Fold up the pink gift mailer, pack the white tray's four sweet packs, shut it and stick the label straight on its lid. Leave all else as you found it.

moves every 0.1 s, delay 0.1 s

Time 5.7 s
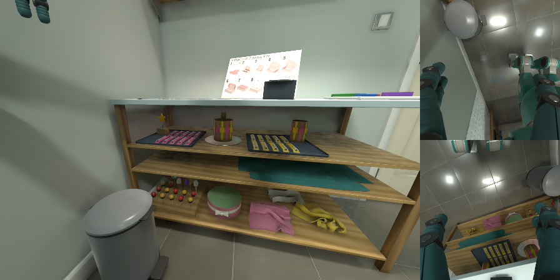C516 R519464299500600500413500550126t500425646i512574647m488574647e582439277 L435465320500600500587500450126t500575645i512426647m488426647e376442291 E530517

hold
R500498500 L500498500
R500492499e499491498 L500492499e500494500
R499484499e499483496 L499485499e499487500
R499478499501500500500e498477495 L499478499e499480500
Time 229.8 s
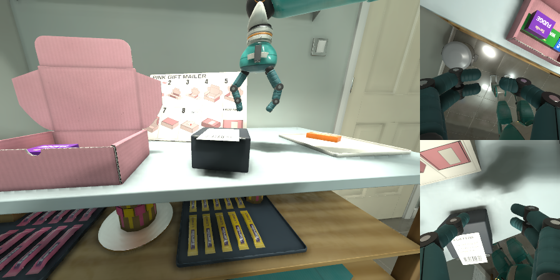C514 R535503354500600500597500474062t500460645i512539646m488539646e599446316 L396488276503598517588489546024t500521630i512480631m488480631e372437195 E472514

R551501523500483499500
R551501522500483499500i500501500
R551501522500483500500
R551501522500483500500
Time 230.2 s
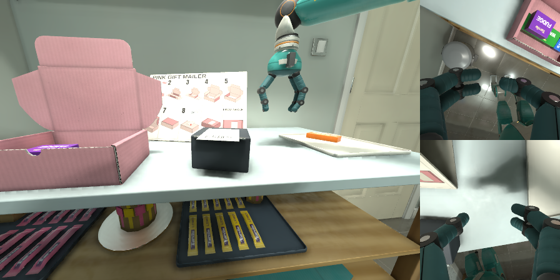C514 R557503364500600499600500499063t500459645i512540646m488539646e607448309 L396488276503598517588489546024t500521630i512480631m488480631e372437195 E472514

R551501522500482500500
R551501522501482499500t500499500m500501500
R551501522501483499500
R551501523500483500500
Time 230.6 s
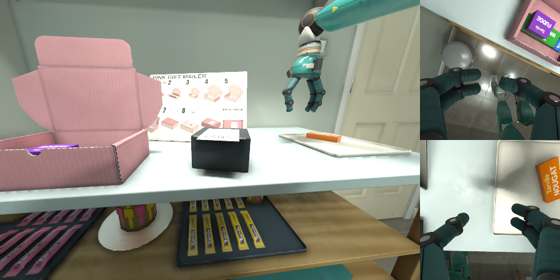C514 R579504373500600500597500525064t500459645i512540646m488540646e610448306 L395488276503598517588489546024t500521630i512480631m488480631e372437195 E472514

R550501523500483500500
R551501522501482499500t500499500i500501500m500501500
R551501522501482499500
R547501521500484500500
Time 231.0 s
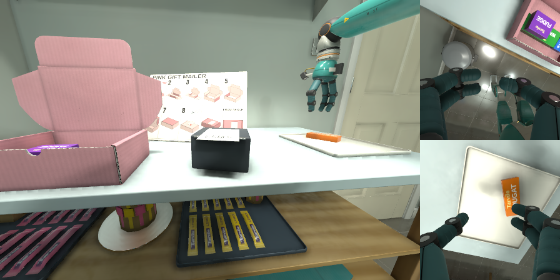C514 R602504383500600500588500548065t500458645i512540646m488540646e608450309 L396488276503598517588490546024t500521630i512480631m488480631e372437195 E472514

R529501513500490500500
R510500505501496499500
hold
hold
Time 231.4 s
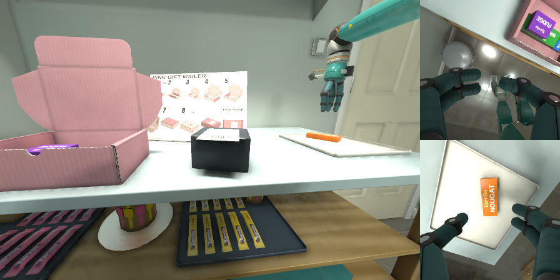C514 R609504386500600500583500556066t500458645i512540646m488541646e606451311 L396488276503598517588490546024t500521630i512480631m488480631e372437195 E472514

hold
hold
R499515500t500503500i500498500m500498500
R499529500t500508500i500494500m500494500
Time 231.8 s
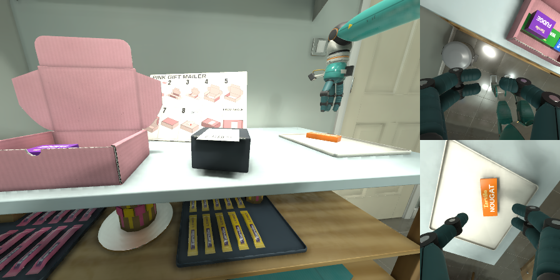C514 R609506386501600500583499556065t500458645i512540646m488541646e606451311 L396488276503598517588490546024t500521630i512480631m488480631e372437195 E472514

R500535500t500502500i500499500m500499500
R500533501t500507500i500494500m500494500
R500530500t500500501i500499500m500499500
R500527500t500500501
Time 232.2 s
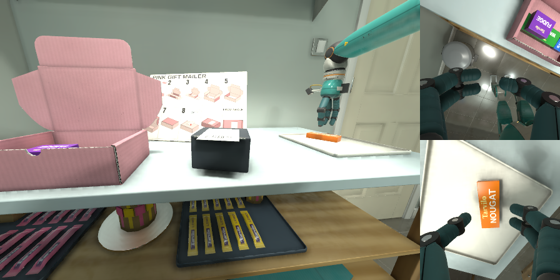C514 R609519386501600500583499556055t500464645i512536647m488536646e607453312 L396488276503598517588490546024t500521630i512480631m488480631e372437195 E472514

R500525500t500498500
R500521500
R500512500
R500505500
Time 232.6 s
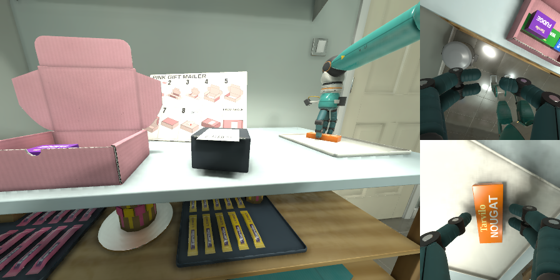C514 R609529386501600500583499556056t500463646i512536646m488536646e606456313 L396488276503598517588490546024t500521630i512480631m488480631e372437195 E472514

hold
hold
Rt500505500i500496500m500496500
Rt500503500i500498500m500498500
R500499500t500507499i500495500m500495500
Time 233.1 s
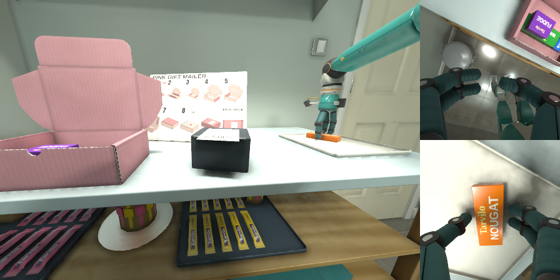C514 R609529386501600500583499556052t500465646i512534647m488534647e606456313 L395488276503598517588490546024t500521630i512480631m488480631e372437195 E472514

Rt500502500i500497500m500497500
Rt500505499i500496499m500496499
Rt500502500i500497500m500497500
Rt500503500
Rt500509498i500493499m500493499
Rt500502500i500498500m500498500
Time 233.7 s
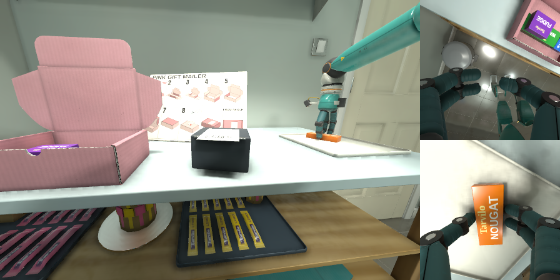C514 R609529386501600500583499556043t500470645i512530646m488530646e606456313 L396488276503598517588490546024t500521630i512480631m488480631e372437195 E472514

Rt500507499i500494499m500494499
Rt500512497i500490498m500490498
Rt500516495i500487497m500488497
hold
Rt500516495i500486497m500487497
hold
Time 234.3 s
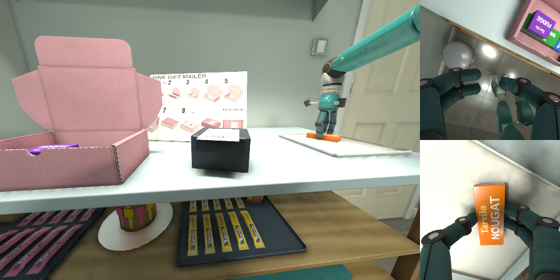C514 R609529386501600500583499556035t500474645i512526646m488526646e606456313 L396488276503598517588490546024t500521630i512480631m488480631e372437195 E472514

hold
R500481499
R500462497
R501453496
R500454495
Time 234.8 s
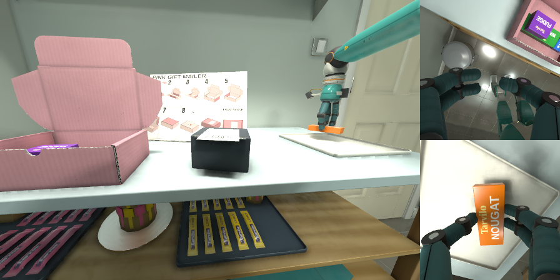C514 R609516385501600501583499556035t500474645i512526646m488526646e608453310 L396488276503598517588490546024t500521630i512480631m488480631e372437195 E472514

R496458494
R490463493499502500500
R481472489499507500500
R473481486500512500500
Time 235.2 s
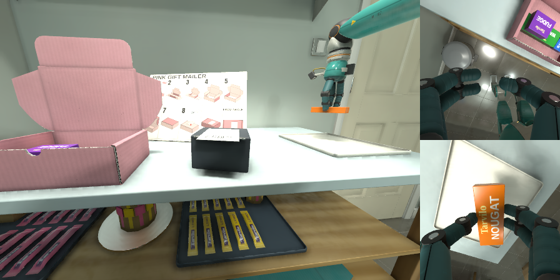C514 R605501382500600500585500552035t500474645i512526646m488526646e609449308 L396488276503598517588490546024t500521630i512480631m488480631e372437195 E472514

R463490482500515500500
R455497479500517500500
R451500478500518500500
R451501477499519501500
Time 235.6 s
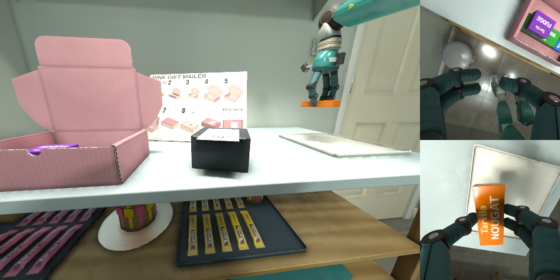C514 R587498373501600501595499530035t500474645i512526646m488526646e612448304 L396488276503598517588490546024t500521630i512480631m488480631e372437195 E472514

R451501477499519501500
R450501477500519500500
R450501478500519500500
R450501478500519501500
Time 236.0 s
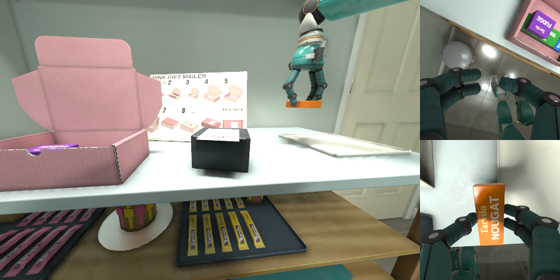C514 R565499364501600501600499503035t500474645i512526646m488526646e611448305 L396488276503598517588490546024t500521630i512480631m488480631e372437195 E472514

R450501477499519501500
R450500477499519501500e485497515
R450500478500518500500
R450500478500518500500
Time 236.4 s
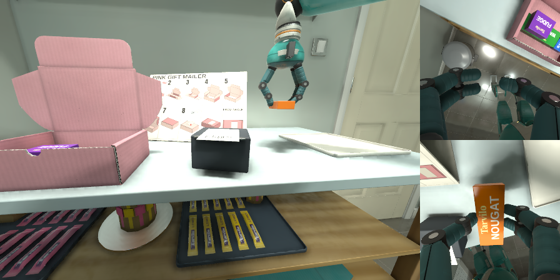C514 R546499355501600500598499479035t500474645i512526646m488526646e606448310 L396488276503598517588490546024t500521630i512480631m488480631e372437195 E472514

R451502477499519501500
R451501477500519501500
R450500477500519500500
R450501478500519500500e464495521
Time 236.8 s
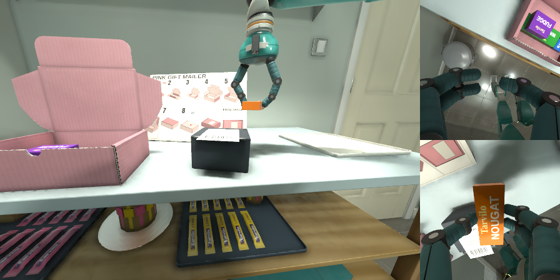C514 R522500344501600500587499450035t500474645i512526646m488526646e592447321 L396488276503598517588490546024t500521630i512480631m488480631e372437195 E472514

R450501478500519501500e462494519
R451500477500519501500e459496518
R451501477500518500500e456495516
R450501478500518500500
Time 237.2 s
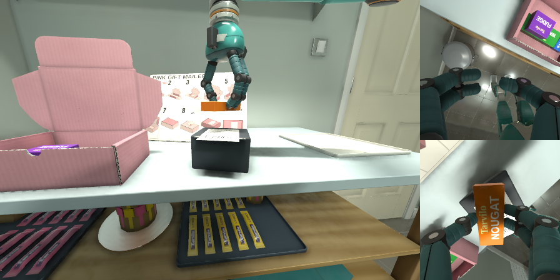C514 R501500335501600500570499429035t500474645i512526646m488526646e574445329 L396488276503598517588490546024t500521630i512480631m488480631e372437195 E472514

R450501478500519501500
R450500477500519501500
R451501477500518501500
R451501477500518500500e450492499
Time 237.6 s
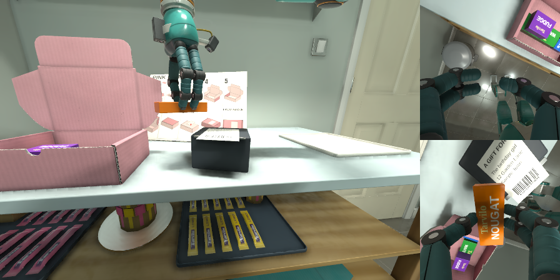C514 R479500325500600500548500412035t500474645i512526646m488526646e553443333 L396488276503599517588490546024t500521630i512480631m488480631e372437195 E472514

R451501478500519500500
R450500478500519501500
R453502480500518501500
R457504484500517501500
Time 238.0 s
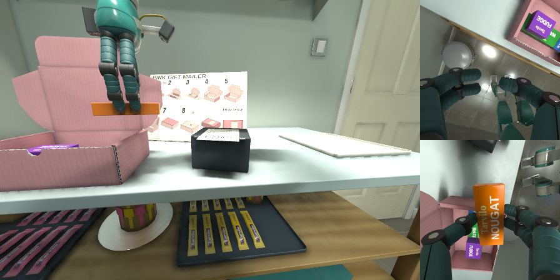C514 R458501316500600500522500402035t500474645i512526646m488526646e531441330 L396488276503598517588490546024t500521630i512480631m488480631e372437195 E472514

R463509494500512500500
R468514505500506500500
R474519516500502501500
R480523521
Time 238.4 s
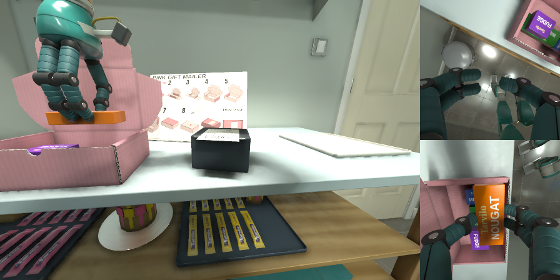C514 R444507317501600499510499401035t500474645i512526646m488526646e517445327 L396488276503598517588490546024t500521630i512480631m488480631e372437195 E472514

R487525518
R492527512
R496528506
R499527502
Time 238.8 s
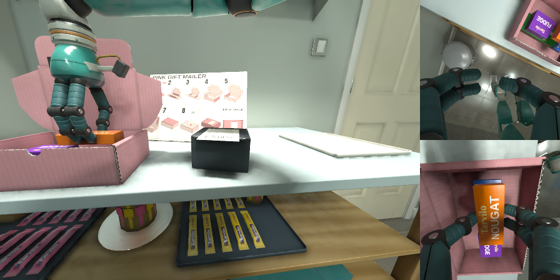C514 R440518323500600499510499401035t500474645i512526646m488526646e514452327 L396488276503598517588490546024t500521630i512480631m488480631e372437195 E472514

R500517500
hold
hold
hold
hold
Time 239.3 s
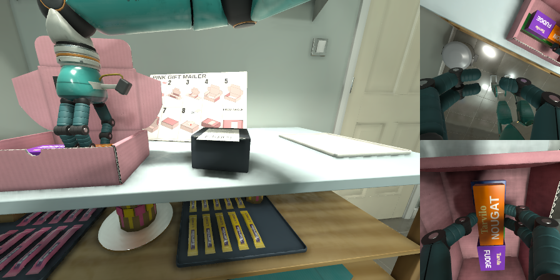C514 R440523323500600500511500401035t500474645i512526646m488526646e514455327 L396488276503598517588490546024t500521630i512480631m488480631e372437195 E472514

R500500500
R500502500
R500504500
R500505500
R500504500
R500504500
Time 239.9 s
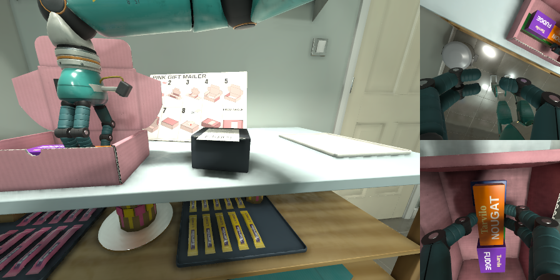C514 R440524323500600500511500401035t500474645i512526646m488526646e514456327 L395488276503598517588490546024t500521630i512480631m488480631e372437195 E472514

R500500500
hold
hold
hold
hold
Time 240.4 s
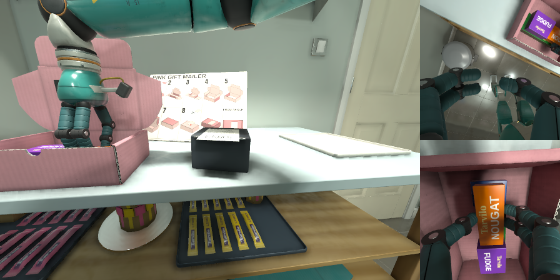C514 R440524323500600499511499401035t500474645i512526646m488526646e513456327 L396488276503598517588490546024t500521630i512480631m488480631e372437195 E472514

hold
Rt500511497i500490497m500491498
Rt500503499i500497499m500497499
Rt500499500i500501500m500501500
Rt500498500i500502500m500502500
Rt500498500i500502500m500502500
hold
Rt500496500i500504500m500504500
Rt500496500i500504500
Rt500496500
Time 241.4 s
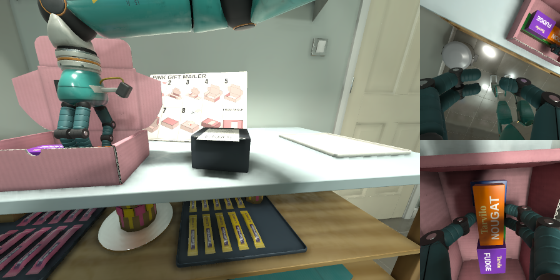C514 R440524323500600500511500401043t500470645i512530646m488530646e514456327 L396488276503598517588490546024t500521630i512480631m488480631e372437195 E472514

Rm500502500
hold
hold
R500497500
R500484499
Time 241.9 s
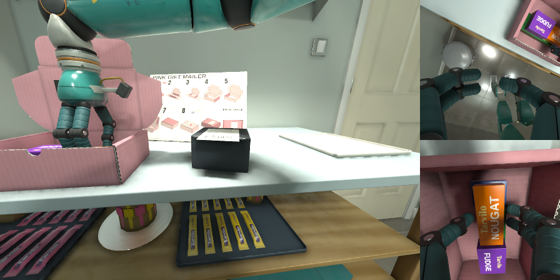C514 R440524323500600500511500401048t500467645i512532646m488532646e514455327 L396488276503598517588490546024t500521630i512480631m488480631e372437195 E472514

R501471498i500499500
R503467498501496500500i500500501
R508471499501490499500t500502500i500498500m500498500
R516479503503476497500t500506499i500495499m500495499
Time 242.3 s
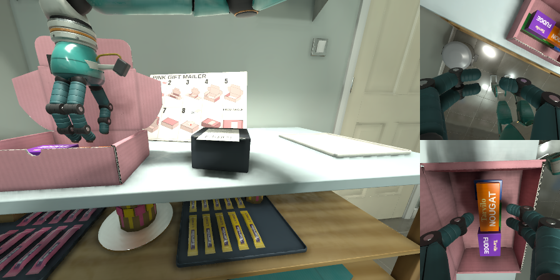C514 R441511322500600501517501402048t500467645i512532647m488532646e516449327 L396488276503598517588490546024t500521630i512480631m488480631e372437195 E472514

R523486506505463496500t500502501i500496500m500497501
R527490507506457496500t500505499i500495499m500496499
R528492506506456496500t500514497i500488498m500489498
R528492506506456496500t500501500i500499500m500499500
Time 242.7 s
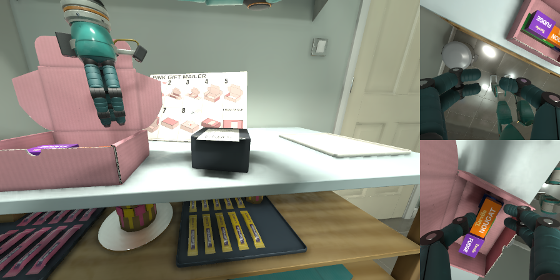C514 R452506325502599510570506428035t500474644i512525646m488526646e525446330 L396488276503598517588489546024t500521630i512480631m488480631e372437195 E472514

R528492507506456496500t500508498i500493499m500493499
R529493507506456495500t500497502i500501501m500500501e531492505
R529493507506456495500t500505500i500496500m500496500
R529492507506456496500t500499502i500500501m500500501
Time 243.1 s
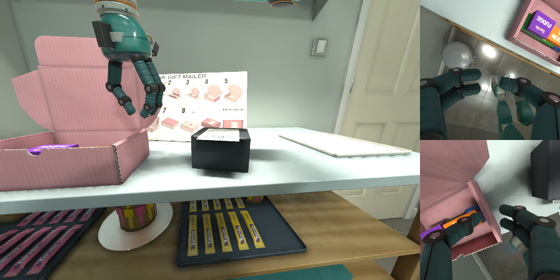C514 R464503328499598520599504486027t500478644i512522646m488522646e538443332 L395488276503598517588489546024t500521630i512480631m488480631e372437195 E472514

R527493506505459496500t500505499i500495499m500496499
R517496504503474497500t500516494i500487496m500487496
Rt500503500i500498500m500498500
Rt500495502i500504502m500503502
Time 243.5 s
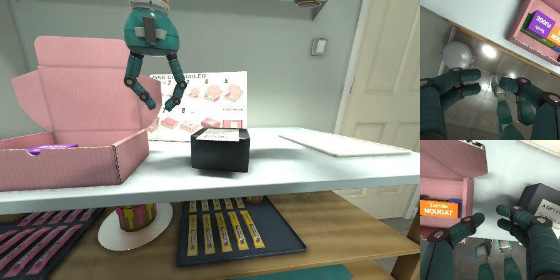C514 R472501330493597524597501526011t500487642i512514644m488515644e548443333 L396488276503598517588490546024t500521630i512480631m488480631e372437195 E472514

hold
R500500500500500500500
Rt500497501i500502500 B499503498
B498509494
